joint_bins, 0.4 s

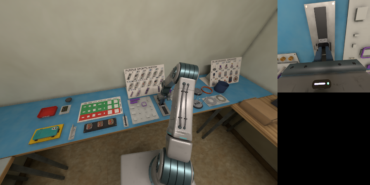R joints 22 52 8 92 -10 37 -17, 593 -164 31, 1 0 -100, -12 99 0, 12. Torso joints 580. Base. Camera 2 140 770, 71 -9 -70, -13 -99 0

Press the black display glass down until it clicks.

128 124 128 129 128 130 128 28 128 128 128 128
